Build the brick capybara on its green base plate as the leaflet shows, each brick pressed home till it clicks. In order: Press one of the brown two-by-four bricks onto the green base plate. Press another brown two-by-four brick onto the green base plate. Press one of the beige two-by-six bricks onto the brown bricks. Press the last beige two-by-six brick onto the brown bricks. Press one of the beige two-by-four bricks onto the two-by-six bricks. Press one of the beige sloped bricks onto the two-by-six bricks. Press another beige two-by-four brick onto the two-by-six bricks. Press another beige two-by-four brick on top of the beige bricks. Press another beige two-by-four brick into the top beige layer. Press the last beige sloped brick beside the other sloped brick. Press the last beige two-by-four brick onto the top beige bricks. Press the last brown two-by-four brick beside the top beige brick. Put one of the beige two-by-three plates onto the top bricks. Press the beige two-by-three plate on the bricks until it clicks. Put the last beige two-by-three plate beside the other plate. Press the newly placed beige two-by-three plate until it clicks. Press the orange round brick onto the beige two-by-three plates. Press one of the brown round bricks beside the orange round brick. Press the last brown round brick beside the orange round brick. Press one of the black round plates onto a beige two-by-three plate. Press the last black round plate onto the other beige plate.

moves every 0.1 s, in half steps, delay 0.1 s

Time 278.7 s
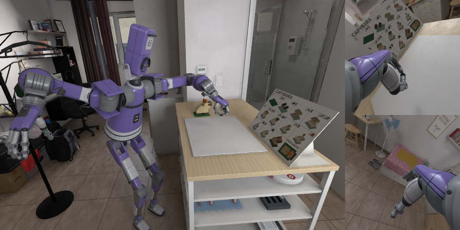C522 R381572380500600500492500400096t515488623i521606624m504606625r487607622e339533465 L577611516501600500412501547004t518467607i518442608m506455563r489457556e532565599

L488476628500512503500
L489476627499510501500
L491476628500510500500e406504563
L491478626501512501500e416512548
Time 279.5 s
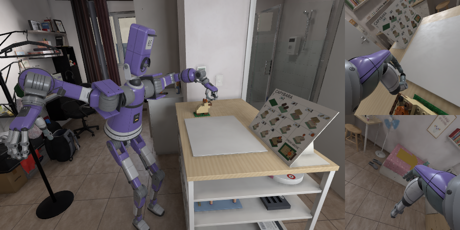C522 R381572379500600500492500400096t515488623i521606624m504606625r487607622e339533465 L573602570501600499421501561004t518467607i518442608m506455563r489457556e494566627

L494498590501508501500e467512509
L497510573500506500500e477512505
L497518549501504499500
L498524527503502500500
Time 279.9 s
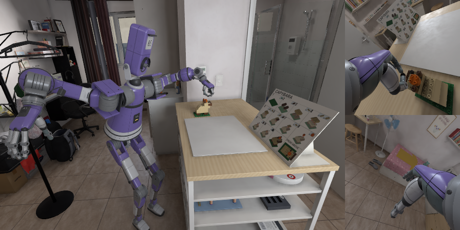C522 R381572379500600500492500400096t515488623i521606624m504606625r487607622e339533465 L572601590500600499425501566004t518467607i518442608m506455563r489457556e486568629

L500518508
hold
L500502500
hold
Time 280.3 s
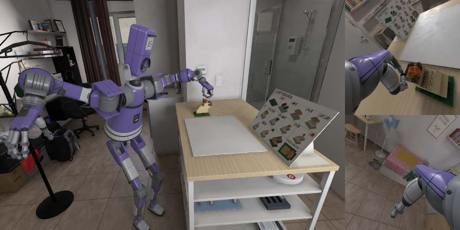C522 R381572379500600500492500400096t515488623i521606624m504606625r487607622e339533466 L571605594500600500426500567004t518467607i518442608m506455563r489457556e485569630

hold
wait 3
L501510499
L501518499500502500500
L501522499t499495496
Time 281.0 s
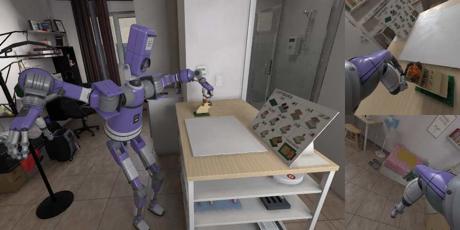C522 R381572379500600500492500400096t515488623i521606624m504606625r487607622e339533466 L571606594500600500426500567004t518467607i518442608m506455563r489457556e485569630

L501520499
L500516500
L500512500
L500508500
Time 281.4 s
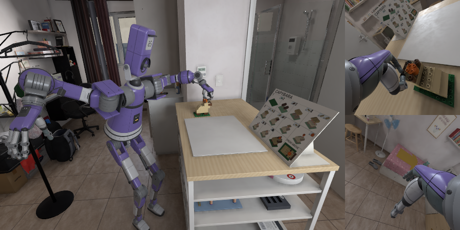C522 R381572379500600500492500400096t515488623i521606624m504606625r487607622e339533466 L572610594500600500426500567004t517467606i518441608m506455563r489457556e485569630

L500506500
L500506500
L500506500
hold
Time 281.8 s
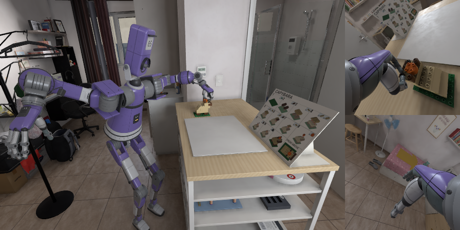C522 R381572379500600500492500400096t515488623i521606624m504606625r487607622e339533466 L572611594500600500426500567004t517467606i518441608m506455563r489457556e485569630

hold
hold
L500506500
L500508500t500496498
L500508500
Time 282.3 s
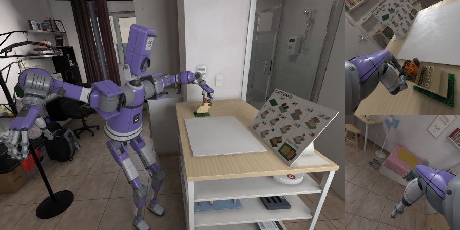C522 R381572379500600500492500400096t515488623i521606624m504606625r487607622e339533466 L572611594500600500426500567004t517467606i518441608m506455563r489457556e484569630

L500510500
hold
hold
L500508500
L500506500
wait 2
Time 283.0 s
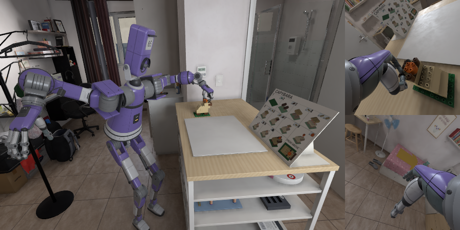C522 R381572379500600500492500400096t515488623i521606624m504606625r487607622e339533466 L572612594501600500426500567004t517467606i518441608m506455563r489457556e484569630

L500500500500500500500
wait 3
Lt500497498i501505498
Lt500499500i500501500
Lt500501500i500499500
Lt500502500i500498500
Lt500503500i500497500
Lt500503500i499497500
Lt500505501i499494500m500501505r500502504
Lt500503500m500501506r501503506
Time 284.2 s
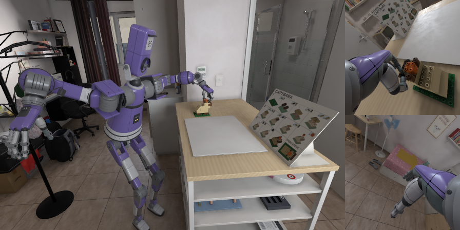C522 R381572379500600500492500400096t515488623i521606624m504606625r487607622e339533466 L572612594501600500426500567009t517470606i518438608m506455563r489457556e484569630

Lm500500506r501503507
Lm500500506r500501506
Lm500501505r500500504
L500498500m500501504
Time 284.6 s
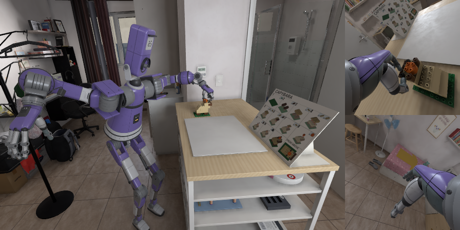C522 R381572379500600500492500400096t515488623i521606624m504606625r487607622e339533466 L572612594501600500426500567013t517473606i517433608m506456571r490460564e484569630

L500490500r500500501
L500470500
L499448493m500500501r500500501
L497428476
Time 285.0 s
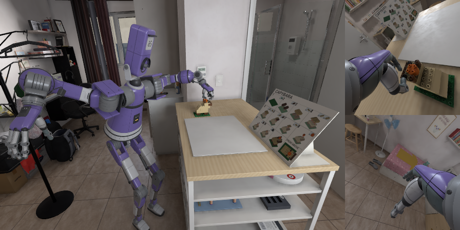C522 R381572380500600500492500400096t515488623i521606624m504606625r487607622e339533466 L572607594501600500426500567013t517473606i517433608m506457574r490460565e485569630

L494426449
L488452410e527490494
L483476382e537496490
L482484372
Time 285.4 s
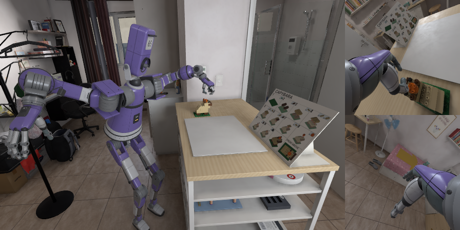C522 R381572380500600499492499400096t515488623i521606624m504606625r487607622e339533466 L569595579501600501426500567013t517473606i517433608m506457574r490460566e488566629

L484486376499500501500
L485486383
L486488399
L489492420
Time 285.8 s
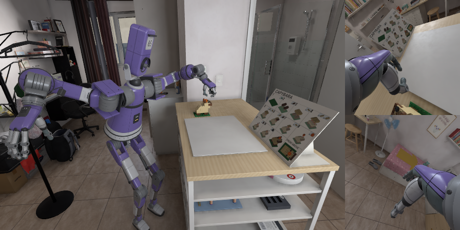C522 R381572379500600500492500400096t515488623i521606624m504606625r487607622e339533465 L566591553500600501426500567013t517473606i517433608m506457574r490460566e500564625

L491494437
L493494454
L497496473
L498498489
